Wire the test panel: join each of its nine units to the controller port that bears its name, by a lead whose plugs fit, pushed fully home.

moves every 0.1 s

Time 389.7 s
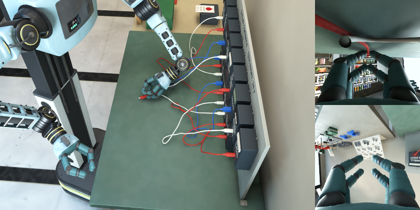C550 R442721370568537437568499573018t519483631i519517631m481517631r481483631e367640378 L485771498422553467539501408004t518511630i519491629m481494629r481507629e486694559

hold
Li500506498
Lt500496499m500505498r500495498
hold
hold
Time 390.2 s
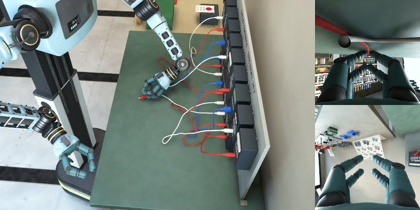C550 R442721370568537437568499573018t519483631i519517631m481517631r481483631e367640378 L485771498422553467539501408003t518511630i519491629m481494629r481506629e486694559

L499494502
L499488502499499500500
L498476504499496500500t501497499m500504498r500496498
L497468507499494500500t501499500i500502500m500501500r500499500
L496464509500491500500
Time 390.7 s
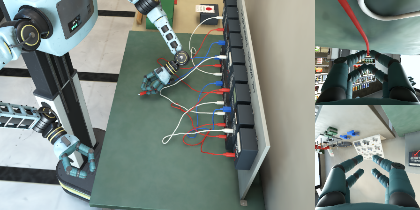C550 R442721370568537437568499573018t519483631i519517631m481517631r481483631e367640378 L484763499424553463543500410004t519511630i519491630m481493630r481507630e486692567

L495464509500489501500i500503499m500502499
L496469508500489501500t500497499i500505499m500504499r500497499
L497475506499491501500t500496498i500506498m500505498r500495498
L498485504i500506498m500506498
Lt500495498i500507497m500506497r500494497
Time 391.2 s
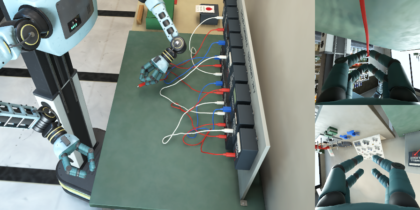C550 R442721371568537437568500573018t519483631i519517631m481517631r481483631e367640378 L483752502429553454554500416003t519511630i519492630m481494630r481507630e484686582

hold
hold
hold
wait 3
L499501500
hold
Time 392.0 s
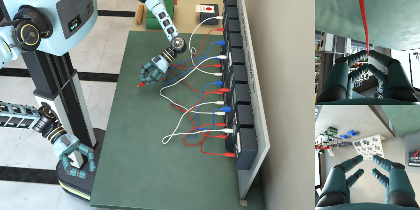C550 R442721371568537437568500573018t519483631i519517631m481517631r481483631e367640378 L483752502429553454554500416002t519511630i519492630m481494630r481506630e484686582

hold
hold
L501489501500498500500
L503477501500496500500
L508464500499490501500
L512459499498484503500
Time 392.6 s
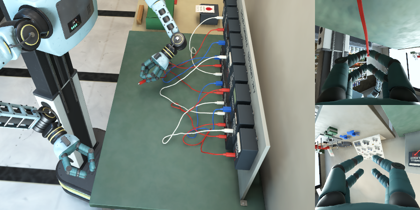C550 R442721370568537437568500573018t519483631i519517631m481517631r481483631e367640378 L484746501431553450559500419002t519511630i519492630m481494630r481506630e484683586

L518463498496476504500
L523472497494470505500
L526482497493467505500
L527487497493466505500
L527490497492465504500
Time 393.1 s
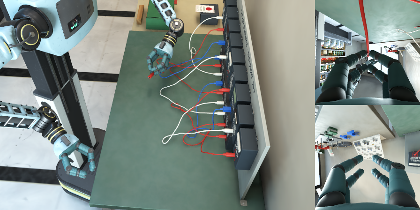C550 R442721371568537437568500573018t519483631i519517631m481517631r481483631e367640378 L495734499455544422587500450002t519511630i519492630m481494630r481506630e478675597

L526491497492465503500
L526492497492464502500
L526492497492464501500
L526492496494464500500
L525493496496464500500
